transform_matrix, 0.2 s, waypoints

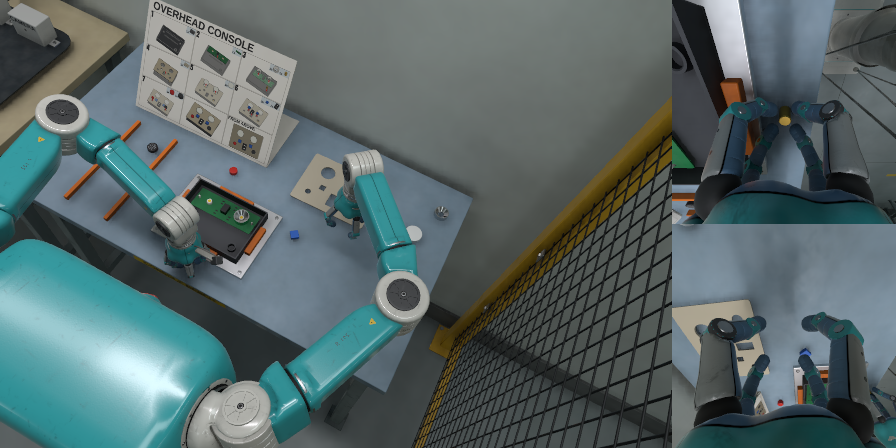R 562 -224 111, 0 1 -100, -64 77 0, 55, tips 0 -34 123, 34 0 123, 0 34 123, -34 0 123. L 321 66 14, 0 2 -100, -71 -71 -1, 25, tips 0 21 123, 19 0 122, 0 -18 122, -18 0 122. Base. Camera -54 -369 1166, 49 14 -86, 45 -88 12
right matrix: -0.767 -0.642 0.001 0.562 -0.642 0.767 0.006 -0.224 -0.004 0.004 -1.000 0.111; gripper: 0.055; thumb: 0.000 -0.034 0.123; index: 0.034 0.000 0.123; middle: 0.000 0.034 0.123; ring: -0.034 0.000 0.123
left matrix: 0.705 -0.709 0.002 0.321 -0.709 -0.705 0.015 0.066 -0.010 -0.012 -1.000 0.014; gripper: 0.025; thumb: 0.000 0.021 0.123; index: 0.019 0.000 0.122; middle: 0.000 -0.018 0.122; ring: -0.018 0.000 0.122
base: 0.000 0.000 0.000

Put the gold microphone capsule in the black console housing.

right matrix: -0.770 -0.639 -0.002 0.561 -0.639 0.770 0.004 -0.224 -0.001 0.004 -1.000 0.111; index: 0.035 0.000 0.123
left matrix: 0.712 -0.702 0.002 0.321 -0.702 -0.712 0.015 0.067 -0.009 -0.012 -1.000 0.013; gripper: 0.015; thumb: 0.000 0.014 0.123; index: 0.014 0.000 0.123; middle: 0.000 -0.013 0.123; ring: -0.013 0.000 0.123
base: 0.000 0.000 0.001
